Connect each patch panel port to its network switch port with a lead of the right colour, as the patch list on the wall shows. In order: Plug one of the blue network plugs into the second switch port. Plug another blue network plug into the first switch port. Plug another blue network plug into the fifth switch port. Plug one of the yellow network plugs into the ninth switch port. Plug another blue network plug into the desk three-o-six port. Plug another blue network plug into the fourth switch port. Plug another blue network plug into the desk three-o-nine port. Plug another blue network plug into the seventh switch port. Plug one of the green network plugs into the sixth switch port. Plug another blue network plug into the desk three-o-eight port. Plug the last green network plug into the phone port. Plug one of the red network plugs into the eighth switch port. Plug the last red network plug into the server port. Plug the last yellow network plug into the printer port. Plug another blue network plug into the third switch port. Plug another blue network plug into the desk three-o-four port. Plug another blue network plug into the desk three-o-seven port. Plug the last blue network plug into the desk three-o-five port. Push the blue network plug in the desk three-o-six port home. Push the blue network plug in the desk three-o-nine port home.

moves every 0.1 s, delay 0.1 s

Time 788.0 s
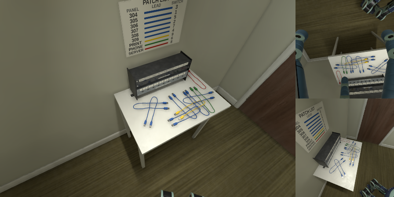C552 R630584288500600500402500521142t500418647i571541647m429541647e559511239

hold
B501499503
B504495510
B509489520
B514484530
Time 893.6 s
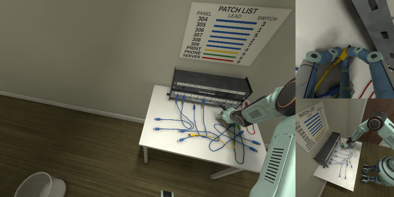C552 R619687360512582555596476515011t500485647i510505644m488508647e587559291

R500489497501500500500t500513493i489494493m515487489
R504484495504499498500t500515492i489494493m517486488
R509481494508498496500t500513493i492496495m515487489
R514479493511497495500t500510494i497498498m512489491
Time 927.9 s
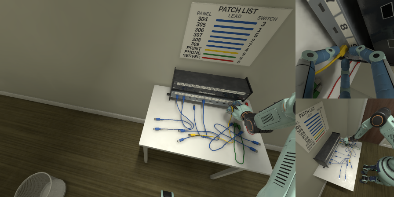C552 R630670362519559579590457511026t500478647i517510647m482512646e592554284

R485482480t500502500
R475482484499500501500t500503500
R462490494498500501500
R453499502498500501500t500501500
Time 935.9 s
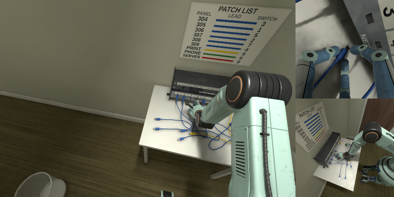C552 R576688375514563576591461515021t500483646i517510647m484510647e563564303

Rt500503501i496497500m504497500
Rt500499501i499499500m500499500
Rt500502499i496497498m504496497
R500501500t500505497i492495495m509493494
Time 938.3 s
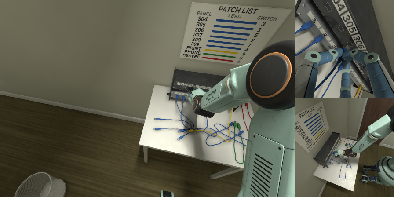C552 R564649375518556581591459509004t500487645i503501640m490510646e552536285

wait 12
Rm518485486
hold
hold
hold
hold
hold
hold
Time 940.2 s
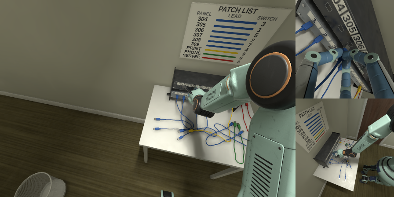C552 R564649375518556581591459509004t500487645i502501640m490510646e552536285

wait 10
Ri492496494m517484486
hold
hold
hold
hold
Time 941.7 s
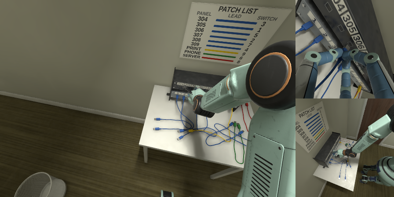C552 R564649375518556581591459509003t500487645i502501640m490509646e552536285

hold
R500499502499504503500
R500498504498507506500
R500498504497509506500
R501498504497508506500
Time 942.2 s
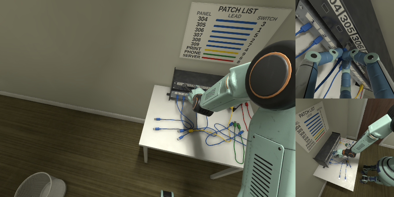C552 R565649376520559578593464503003t500487645i502501640m490509646e551535284

R500498504499505504500
R501499503
R501500504
R502500505
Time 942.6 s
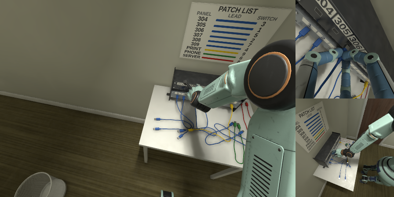C552 R565648377522561576595468498004t500487645i502501640m490509646e551535285

hold
Ri493496496m518484486
hold
hold
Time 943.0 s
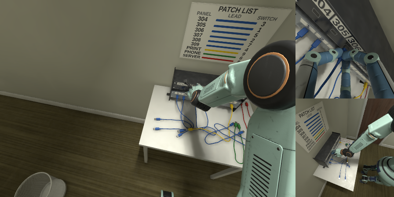C552 R565648378522561576595468498003t500487645i502501640m490509646e551535285

hold
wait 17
R500501503
R501501505
R501500506
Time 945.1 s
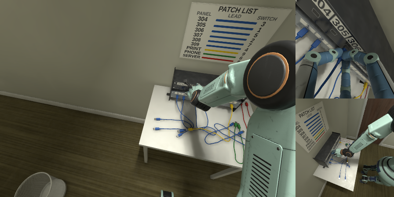C552 R565648379522561576595468498003t500487645i502501640m490509646e551536285

R501501506
Rt499514493i494497497
R501501505
hold
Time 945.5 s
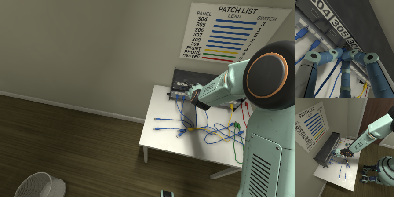C552 R566648379522561576595468498003t500487645i502501640m490509646e551536286

hold
hold
hold
hold
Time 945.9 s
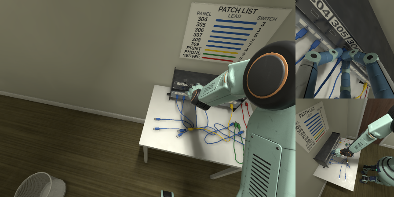C552 R566648379522561576595468498003t500487645i502500640m490509646e551536286

Rt499515492i495498497
hold
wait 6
R500500501t499508496i498499499m510492494
R500500499t500501500i499500500m501500500
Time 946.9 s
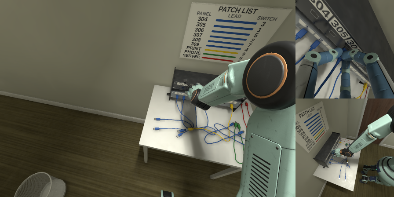C552 R566648379522561576595468498004t500487646i502501640m490509646e551536285

R501499498t500498500i502501500m498501500
R501498497t500496500i504502500m496501500
R500498494i504502500
R498499490
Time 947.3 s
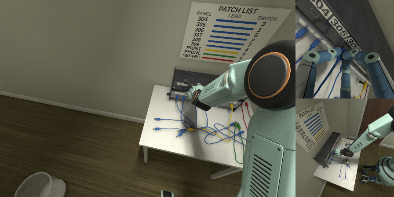C552 R566648377522561576595468498010t500483646i505502640m487510646e551535284

R498501489i505503503m498500500
R499503490t500499500i508505504m498500500
Rt500498500i509506505m498500500
R500501498t500498501i507505504
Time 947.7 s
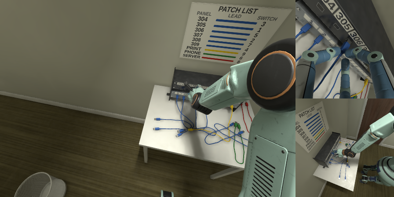C552 R565648374522561576595468498018t500482646i512506644m484510646e551534283

Ri505503503m499500501
hold
Rt500505500i497498501m503497500
R500501499m504497500
R500502498t500505500i496498500m505497500
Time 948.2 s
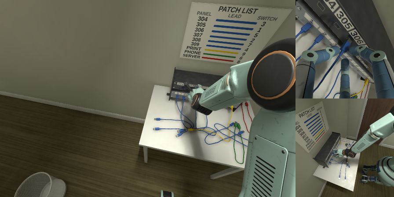C552 R565648373522561576595468498019t500482647i515508647m485509647e551534283

Rt500505500i496498500m504497500
Rt500502499i496498498m503498498
R500500501t500511495i486492492m513492492
R500500503t500504498i495497497m505497497
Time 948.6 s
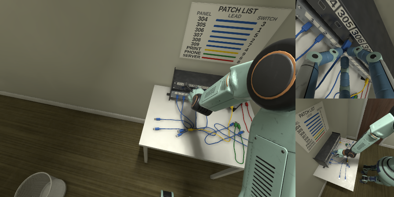C552 R565649373522561576595468498008t500488646i510506646m489506646e551534283

R501500506t500510495i489493493m512493493
R502500509t500509495i489494493m512494493
R503499513t500502499i496498498m504498498
R504498514t500498501i501501501m499501501
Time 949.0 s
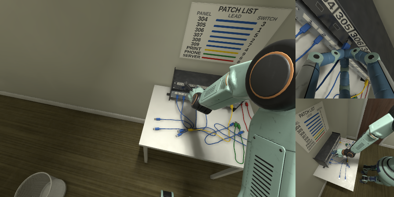C552 R566649376522562576595468498000t500492644i506503643m494503643e551535285

R504498514t500501500i498500500m502500501
R503501508t500508496i491495494m509495495
Rt500512493i485492489m513492491
Ri485492490
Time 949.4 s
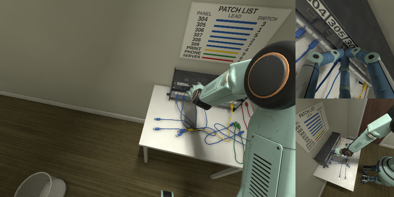C552 R567648380522561576595468498000t500490645i507503644m495503643e552536285

Rt500510494i487494492m511494493
Rt500510495
hold
R501502500t500505497i493498496m505498497
R500502500t500496500i503504500m495504501
R499501499t500490502i510508503m488508504
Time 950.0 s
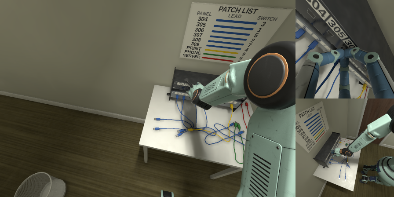C552 R567648380522561576595468498000t500490644i507502644m495502643e552536286

R498500498t500490502i510508503
R497499493m486507505
R497500488m487505504
R498503486m488503503
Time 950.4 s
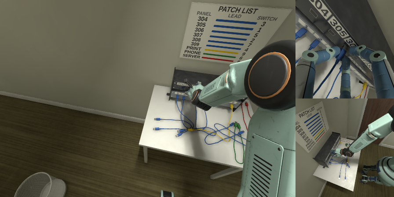C552 R566648377522561576595468498022t500481646i517510646m485510646e551535284

R498504487m491502502
R499503493m500499500
Rm504498499
hold
